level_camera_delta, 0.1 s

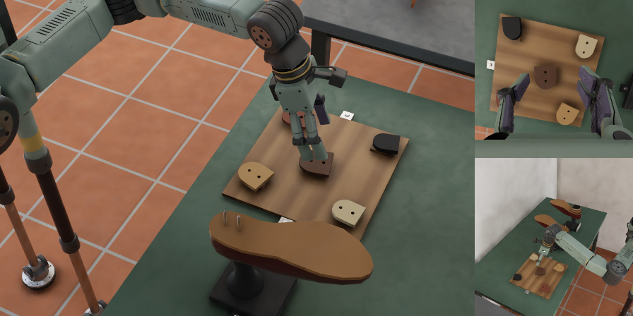R 109 972 922, 31 95 -10, -27 -1 -96, 80. Camera 1091, -3 74 67, 100 4 0

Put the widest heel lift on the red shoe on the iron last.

R504514502500499499500
